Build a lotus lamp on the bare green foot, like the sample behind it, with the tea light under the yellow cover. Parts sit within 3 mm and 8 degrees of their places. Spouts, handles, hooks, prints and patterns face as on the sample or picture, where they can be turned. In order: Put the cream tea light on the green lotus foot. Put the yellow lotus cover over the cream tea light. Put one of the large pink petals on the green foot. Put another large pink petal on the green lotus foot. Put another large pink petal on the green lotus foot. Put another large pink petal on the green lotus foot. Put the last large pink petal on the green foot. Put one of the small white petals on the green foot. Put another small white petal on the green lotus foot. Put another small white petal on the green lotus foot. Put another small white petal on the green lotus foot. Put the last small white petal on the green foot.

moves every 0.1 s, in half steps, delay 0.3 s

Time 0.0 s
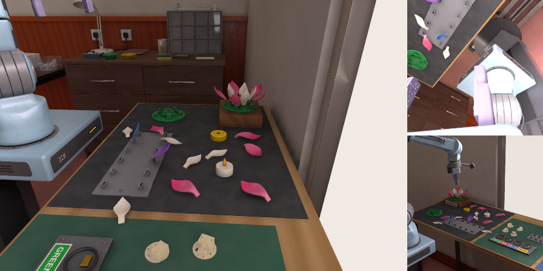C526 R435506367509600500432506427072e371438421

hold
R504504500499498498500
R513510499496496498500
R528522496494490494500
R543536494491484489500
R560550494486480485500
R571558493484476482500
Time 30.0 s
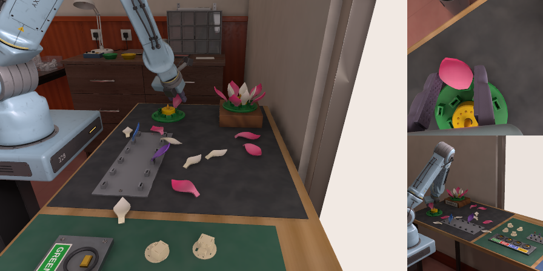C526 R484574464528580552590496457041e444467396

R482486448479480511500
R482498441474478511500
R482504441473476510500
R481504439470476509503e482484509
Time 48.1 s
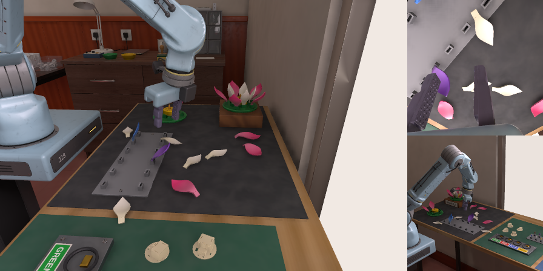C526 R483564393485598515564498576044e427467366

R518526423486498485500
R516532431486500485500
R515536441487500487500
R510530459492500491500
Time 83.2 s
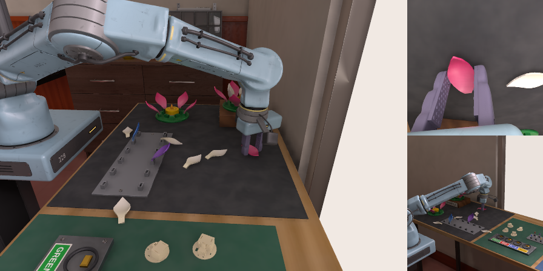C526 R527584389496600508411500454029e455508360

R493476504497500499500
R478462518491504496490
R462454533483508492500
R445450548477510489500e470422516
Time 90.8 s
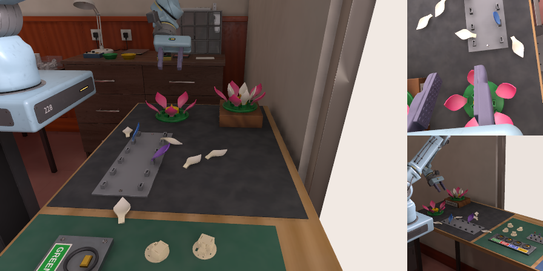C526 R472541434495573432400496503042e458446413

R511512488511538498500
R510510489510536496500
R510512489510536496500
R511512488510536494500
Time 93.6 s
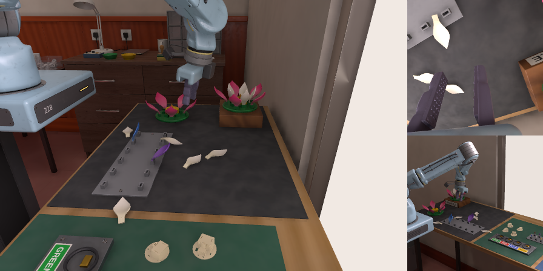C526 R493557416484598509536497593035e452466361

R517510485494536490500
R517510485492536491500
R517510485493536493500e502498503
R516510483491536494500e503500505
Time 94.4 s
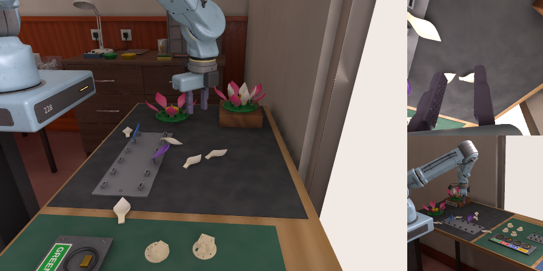C526 R501562408501600502581498558035e452464362

R516508483491538496500
R514510482491536496500e510504513
R514510484489536497500e513508513
R514510484489536497500
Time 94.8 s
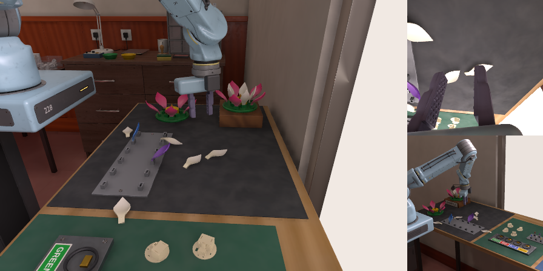C526 R504564405504600495593498537035e453463365

R513510483490536499500
R513510483488536500500
R513508483488536500500
R514508484489536502500
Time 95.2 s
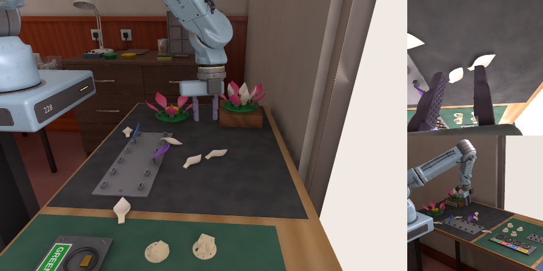C526 R507567402503599487599498510035e456464368

R513510483489536502500
R512510485489536502500
R512510485490536504500e516522514
R511508484490536504500e515524512
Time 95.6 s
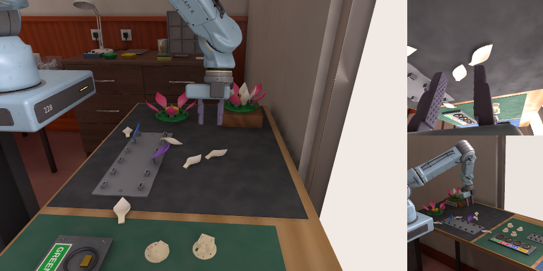C526 R510568398497598479599499483035e459466372

R511510484492536505500
R510508486492536505500
R512508485492536505500
R509510485492536505500
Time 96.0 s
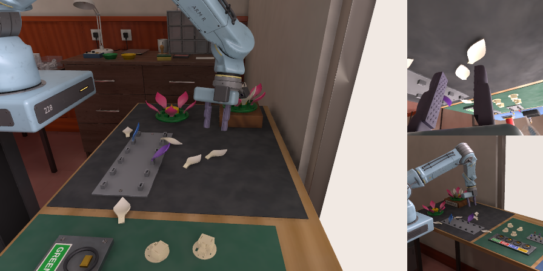C526 R512571394488596473590499457035e463470376

R510510486491536508500
R510508486493536507500
R510508489494532506500
R507506489495526508500
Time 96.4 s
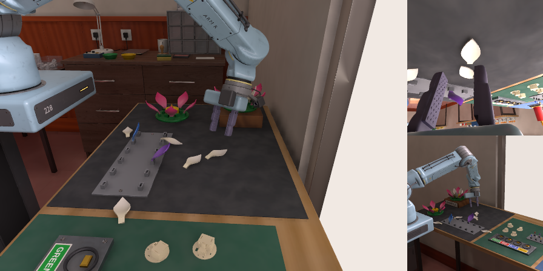C526 R514573391476593472575500434035e466475380

R506506494496518505500e507524503
R505504497497512502500
hold
R502500499
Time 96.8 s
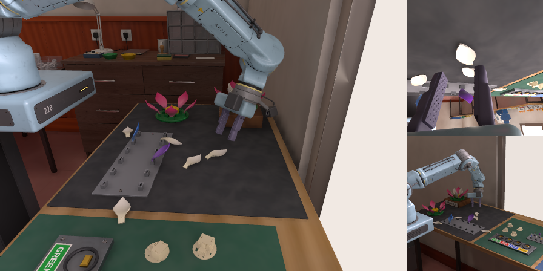C526 R516574389465590475558500419035e469481383

hold
hold
R495504496
R489508493
R479518485503500501500
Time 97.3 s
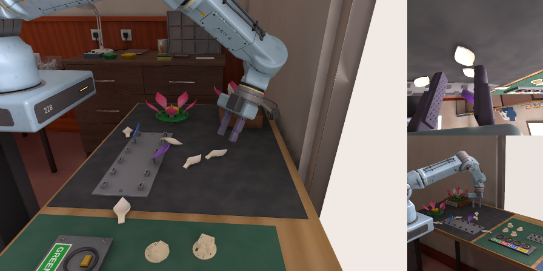C526 R517574388464590475555499417035e470484383

R474524481503498501500
R478530483
R485530491
R492524495
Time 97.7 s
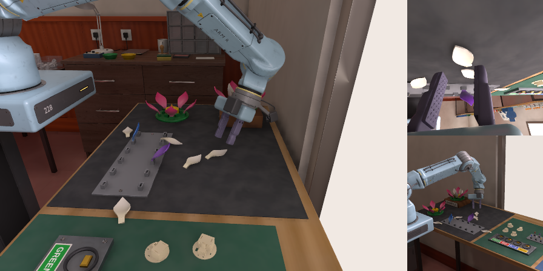C526 R514576387464590476556500417035e469483381

R496516498
R500508500
hold
hold
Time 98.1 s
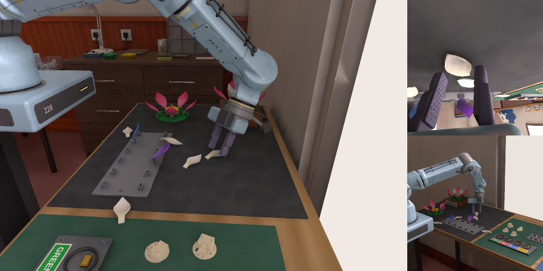C526 R511582384464590476556501417035e468486378

R500498500500500500478
hold
hold
hold
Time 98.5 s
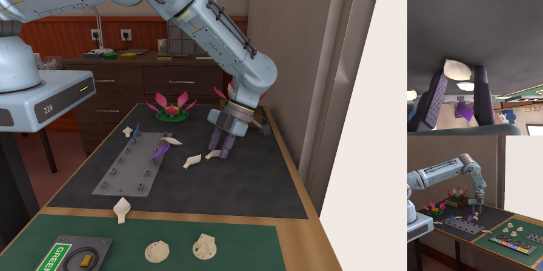C526 R511583384464590476556501417035e468486378

hold
hold
hold
R501490502500498500500
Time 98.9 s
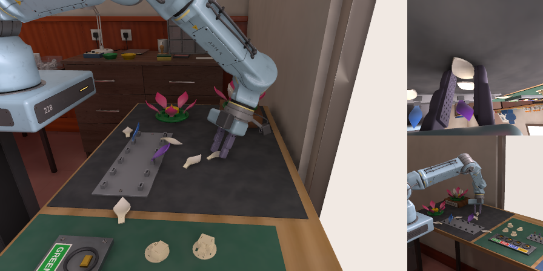C526 R511583384464590476556501417022e468486378

R498480504502496499490
R494468513504488495500
R491464520506480491500e483456484
R486462527509474488500
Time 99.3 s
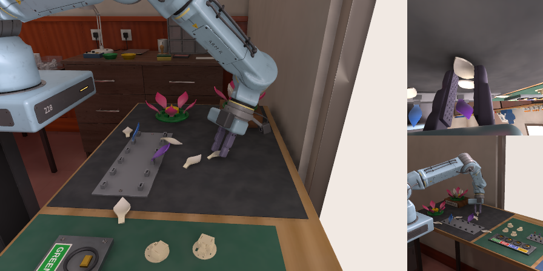C526 R511582384464590476557501418021e468486378

R484464531511470488500
R483466534511468488500
R483466537514468489500
R483466537514468489500
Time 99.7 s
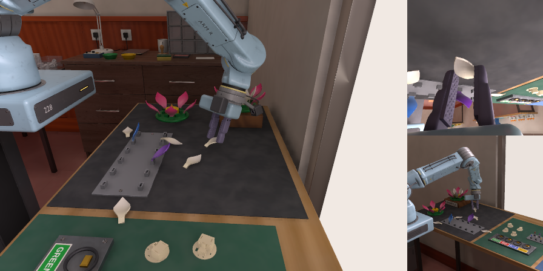C526 R509574389475594476569500428021e465476375

R483468537515468491500e473466479
R483472537516468492500e474474476
R482476535516468492500e476478477
R482478535516468492500e477482479
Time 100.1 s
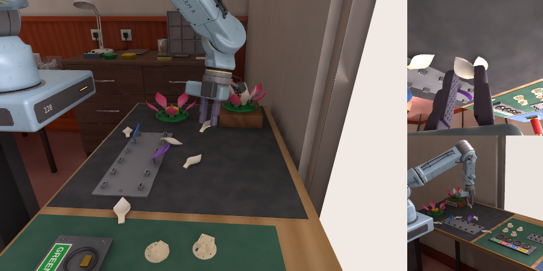C526 R505567397488597481585500447021e459466372

R483482537517468494500e480488479
R481484538518466496500e482492478
R480486536517468497500e485496479
R480488536517468497500e486500478
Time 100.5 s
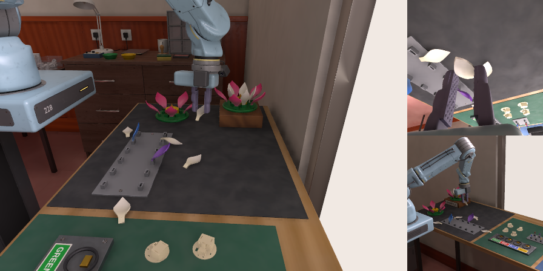C526 R501562405498600491595500469021e454461368

R479490539518468498500e490508476
R479494539519468500500
R478496537519468500500
R478496537520468502500
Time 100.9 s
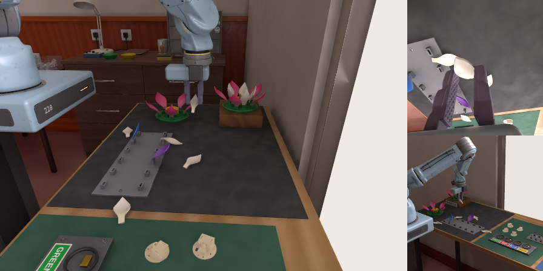C526 R497558413501600504600499493021e451460363

R478498537518468503500
R478500537517466504500
R477502538518466506500
R475502536518468506500e508542486
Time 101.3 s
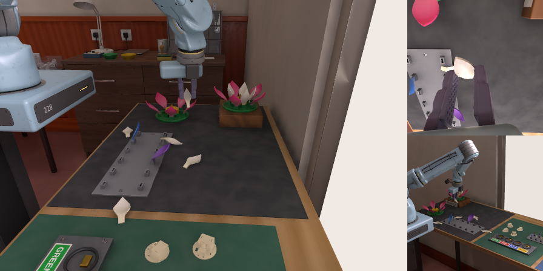C526 R492557422497598520598499520021e449464358

R477504535519468507500
R475506536517468508500
R475506536515468509500
R475508536515468509500
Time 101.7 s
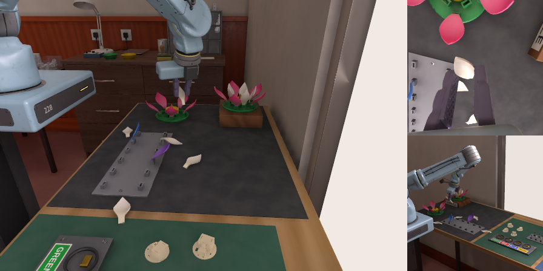C526 R486558430487594530590498544021e451472355

R474510535516468511500
R474510535515468512500
R474510535513466513500e524540520
R474512535513466513500e527544525
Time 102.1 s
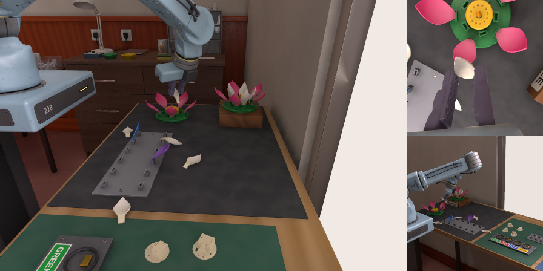C526 R482559437474590536579498561021e454478356

R476514534511468514500e528540530
R474514535509468515500e528538534
R474516535509468515500e529534543
R475516532509468515500e527532544
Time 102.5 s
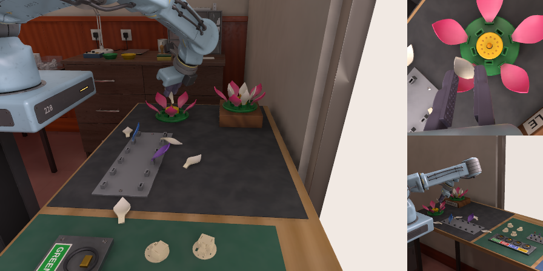C526 R476561444457583536561498579021e459487360

R475516532508468516500
R479516527505472516500
R481514523503476512500
R488510515503484508500
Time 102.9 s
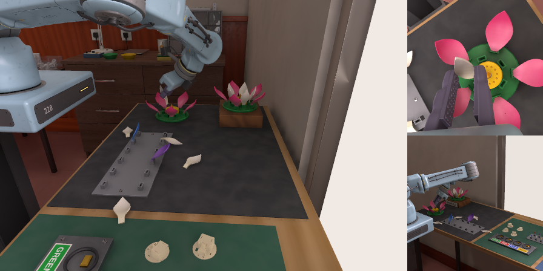C526 R471565452440574529541498591021e465495369

R494506509503490505500
R496502505
hold
hold
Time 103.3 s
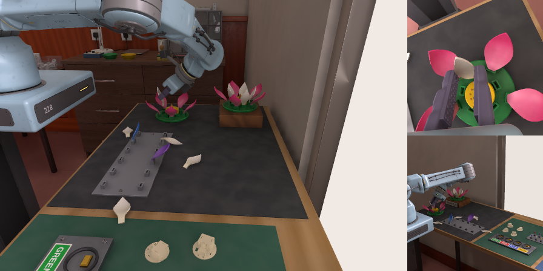C526 R467568456430568520526498597021e470499378

hold
R503506501500504500500
R505512504502506499500
R503518505
R499522503502502499500
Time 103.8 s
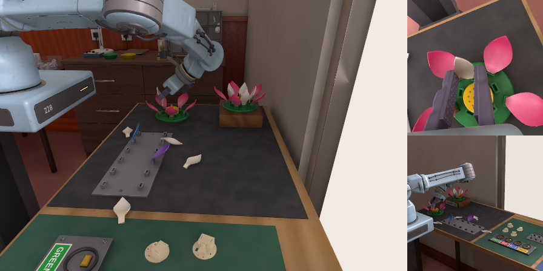C526 R467568456429568520525497597021e470500379

R500520500
R502514499
R500514500e502514499
R500516500e499516498
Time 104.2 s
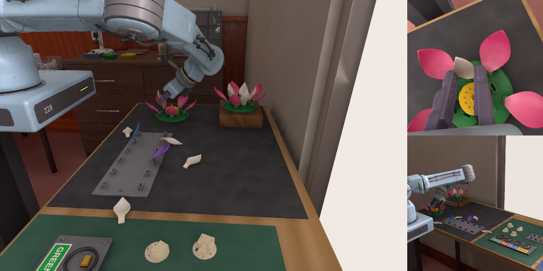C526 R467571457430568523528496596021e470502379

R503518501
R503516501
hold
hold
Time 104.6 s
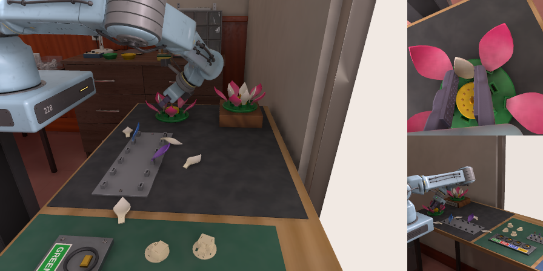C526 R467574457430568523528496596021e470505379

R502506499
R503502501501500497510
R503500501
R502498503499500498504
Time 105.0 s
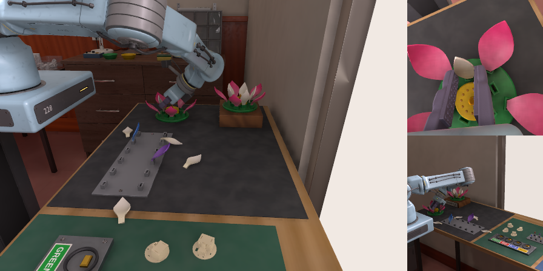C526 R467575457429567523528497596021e471506380

R500496504
R501498506
R500498504500500500504
R501500502
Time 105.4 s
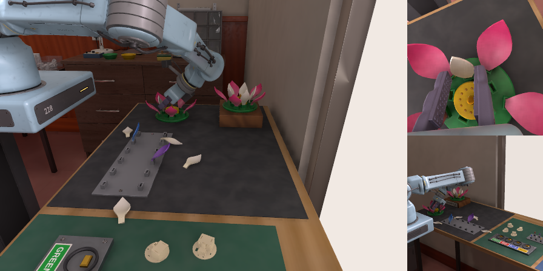C526 R468575458430568523528497596027e471505380

hold
hold
hold
hold
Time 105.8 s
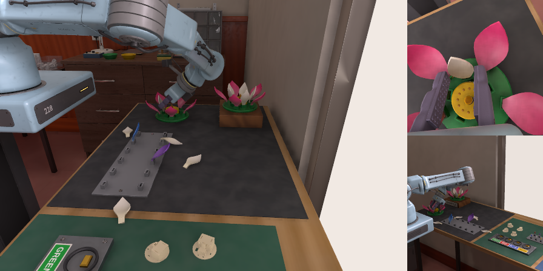C526 R468575458430568523528497596031e471505381

hold
R501490502
R502476499500502500500
R508464490499508494500
R514458482497516488500e484462463
R518462472495522484500e478460453
R520472468493526481500e474460450
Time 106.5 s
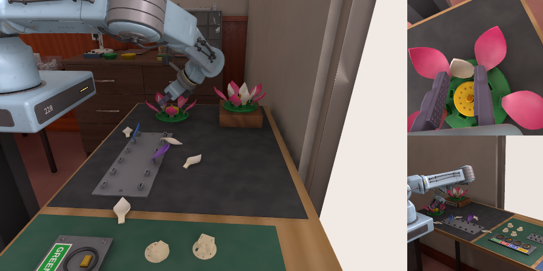C526 R468571458431568523529497596031e471503380

R523482465490528480500e472460451
R523490465489530479504e472464454
R523496465487530480500
R522496463487530482500
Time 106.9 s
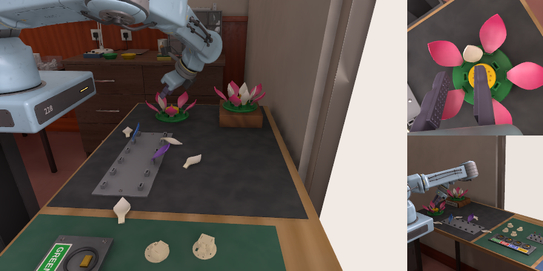C526 R473564452445578531544496590031e466495371

R522498463487530482500
R523500462485530483500
R523500462483528484500
R523500462483528484500e481462488
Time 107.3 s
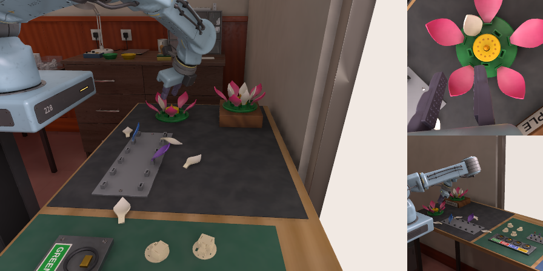C526 R477563444464587533563496578035e461486363

R521500461482528486500e484464493
R521500461482530486500
R521500461480530487500
R520502460479530489500
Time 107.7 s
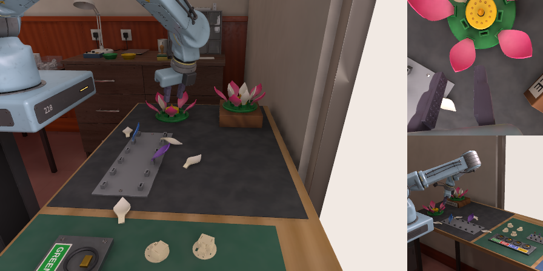C526 R482563436482594528578496563035e456478359

R521502459480530491500
R520502460480530491500
R520502460479528492500
R520504460477528493500e503478524
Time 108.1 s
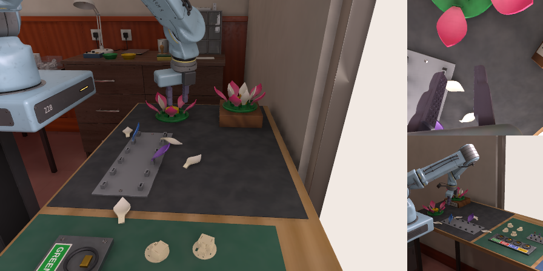C526 R487563427495599516590497544035e454469361

R518504461478530495500
R517504459476530496500
R517506459477530498500
R520508460477530498500
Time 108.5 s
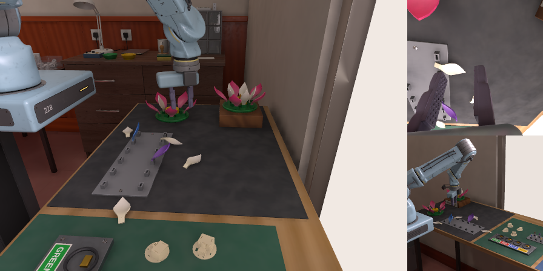C526 R491564419502600501597497524035e453462365

R517508459477530500500
R515508460478530502500
R513508461478530502500
R513510461477528505500e518514522
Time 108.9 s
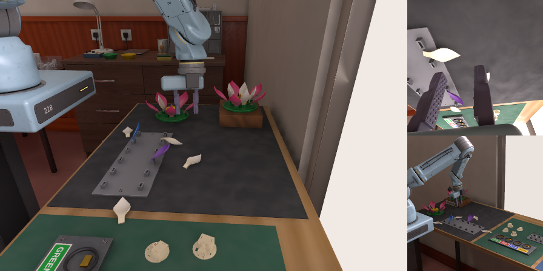C526 R495565410502599483600498502035e455460371

R515512463477528505500
R515514460478530506500
R515512463480530505500
R513514461479530508500
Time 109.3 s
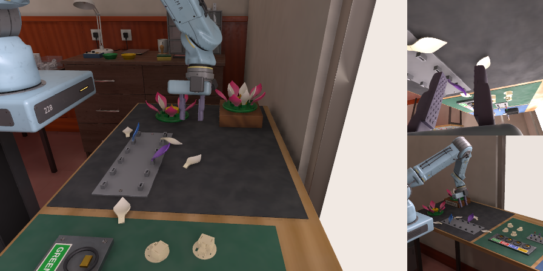C526 R498567401494594467598499480035e459461376

R512516462480528510500
R511516465480528510500
R510514468482526509500
R510514475486522508500
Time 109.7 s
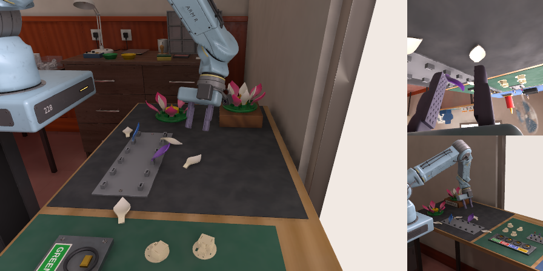C526 R501571392480588456591500459035e463467382

R507510481490516506500
R503506489495508503500
R501502494498504501500
hold
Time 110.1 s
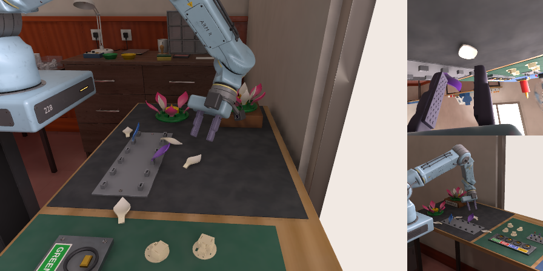C526 R503574386466580451582500443035e468474386

hold
hold
R496504493500498500500
R490508487
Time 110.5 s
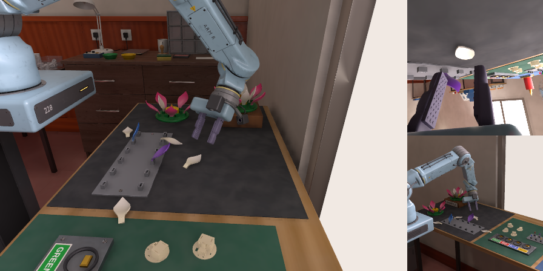C526 R503574385464579451580500441035e469476387

R481514474501498502500e494506475
R476522465501496502500e492508468
R478530469e496514474
R484530477e499516484
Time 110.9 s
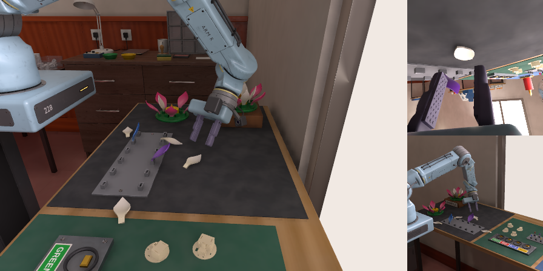C526 R502575383464579450581500441035e468476386

R493524488e502516492
R497516495e502512496
R500508500500498500500e502508499
hold
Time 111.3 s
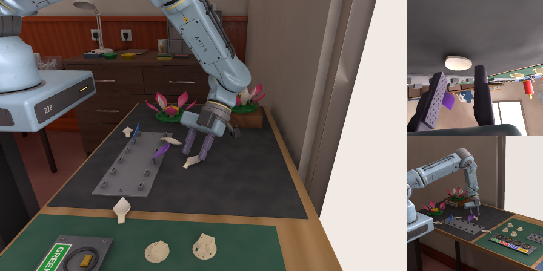C526 R498581377464579450582501443035e467479381

hold
R500500500
R500500500500500500477
hold
hold
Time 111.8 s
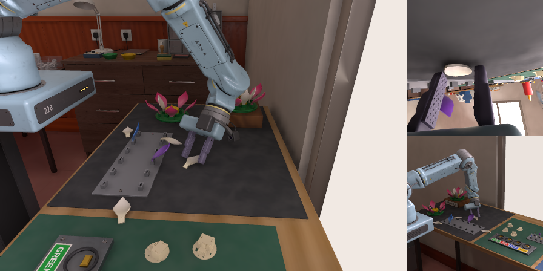C526 R497583377465579450582501443035e468480380

hold
hold
hold
hold
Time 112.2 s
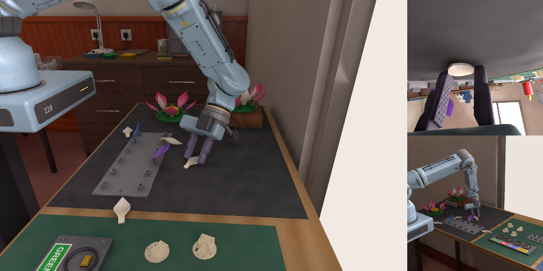C526 R497583377465579450582501443027e468480380

hold
R500490500
R500476500
R500452500
R500430500
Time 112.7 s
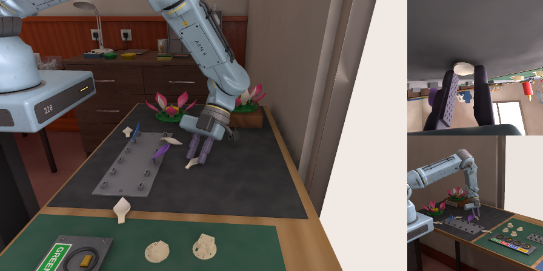C526 R497583377465579450582501443021e468480380

R498410501e477432500
R498400501e471428502
R500394500e466424507
R500394500e467428511
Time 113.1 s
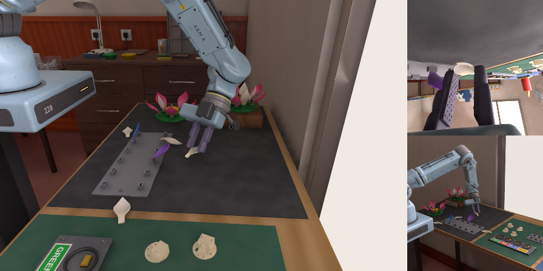C526 R498573377465579450583501444021e465472381

R500406500e470438512
R500422500e474450511
R500446500e482466509
R500466500e487480506
